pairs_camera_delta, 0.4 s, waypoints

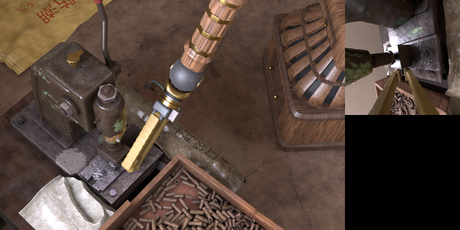R -120 143 1715, -50 81 32, 44 -8 90, 11. Camera 2217, 3 -50 -87

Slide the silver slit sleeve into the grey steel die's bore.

position x=-2 y=-2 z=+1 rotation rx=+0.0 ry=-0.1 rz=+0.0 grip=-4
